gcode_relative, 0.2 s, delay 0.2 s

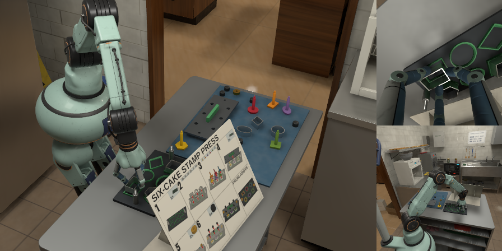R 355 -403 49, 9 3 -100, 93 35 9, 35, tips 0 -28 146, 20 11 145, -22 13 145. Base. Camera 869 -1511 1211, -23 76 -61, 95 30 2

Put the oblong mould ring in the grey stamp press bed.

G91 G1 X0.1 Y-0.2 Z-4.6 A0.0 B0.0 C0.0 S19.7
